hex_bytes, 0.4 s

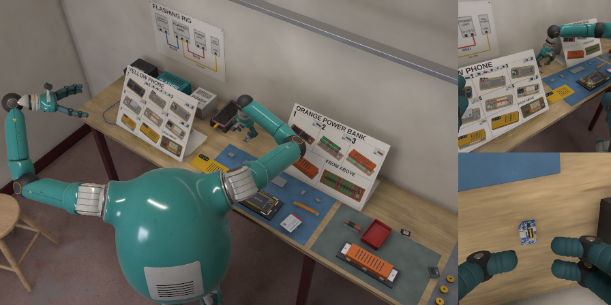R 26 1551 1478, 0 97 23, -74 -16 66, 28, tips 0 -23 129, 12 22 130, -12 22 130. L -591 1187 1307, 90 30 33, 33 4 -94, 126, tips 0 75 145, 12 -74 147, -12 -74 147. Base. Camera 1609, -2 75 66, 100 3 0

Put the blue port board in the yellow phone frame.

7997B69D89AD9F5742C6C800800800800800800800800800800800800800800800000800800800800800800800800800803802800
